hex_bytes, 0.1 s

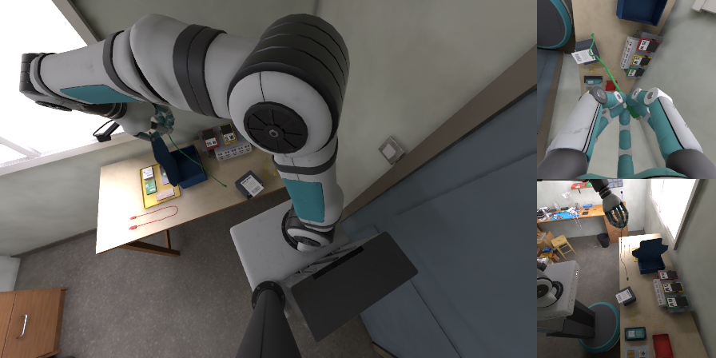R -319 411 400, 16 87 47, 28 -50 82, 16, tips 0 -14 145, 11 -4 143, 13 12 145, -12 12 145, -12 -4 143. Base. Camera 1824, 0 89 46, 100 0 0

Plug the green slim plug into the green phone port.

8057F97FD800800800FE2800800800800800800800800800800800800800800800800800800
